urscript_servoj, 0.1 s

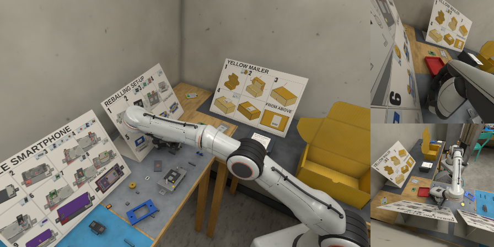R joints -46 57 39 -80 127 83, 648 396 -3, 14 -1 -99, 16 -99 3, 1, tips 25 50 154, 26 81 156, 9 62 98, -14 57 87, -30 57 78. Torso joints 361. Camera -94 544 752, 74 -23 -63, -28 -96 2
servoj([-0.8014, 0.9990, 0.6861, -1.4009, 2.2100, 1.4485])
rq_move(254)
set_thumb([0.025, 0.050, 0.154])
set_index([0.026, 0.081, 0.156])
set_middle([0.009, 0.062, 0.098])
set_ring([-0.014, 0.057, 0.087])
set_little([-0.030, 0.057, 0.078])
set_torso([0.361])

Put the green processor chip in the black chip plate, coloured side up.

servoj([-0.8019, 0.9982, 0.6797, -1.4087, 2.2202, 1.4385])
rq_move(255)
set_thumb([0.025, 0.052, 0.153])
set_index([0.026, 0.078, 0.155])
set_middle([0.009, 0.062, 0.095])
set_ring([-0.014, 0.058, 0.084])
set_little([-0.030, 0.057, 0.076])
